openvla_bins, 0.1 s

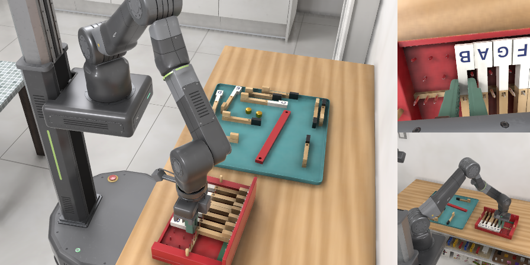R -18 235 1175, 1 77 64, 35 -60 72, 11. Base. Camera 965, -1 -78 -63

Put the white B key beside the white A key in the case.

128 128 128 128 128 128 61 128 128 128
